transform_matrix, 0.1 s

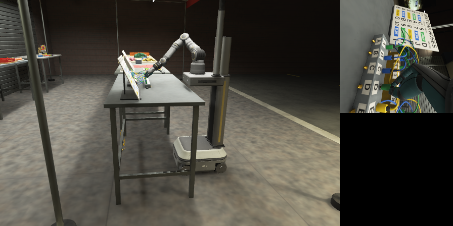R 522 -96 891, 53 -31 -79, 66 74 15, 0, tips 11 30 104, 13 47 106, 5 37 57. Base. Camera 621 1943 1203, -15 -94 -31, -99 15 2
matrix: -0.533 0.660 0.529 0.522 0.602 0.736 -0.311 -0.096 -0.595 0.153 -0.789 0.891; gripper: 0.000; thumb: 0.011 0.030 0.104; index: 0.013 0.047 0.106; middle: 0.005 0.037 0.057
base: 0.000 0.000 0.000

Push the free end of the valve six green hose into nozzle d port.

matrix: -0.534 0.660 0.528 0.521 0.602 0.736 -0.310 -0.097 -0.593 0.152 -0.791 0.886; thumb: 0.013 0.033 0.104; index: 0.014 0.044 0.105; middle: 0.005 0.037 0.059
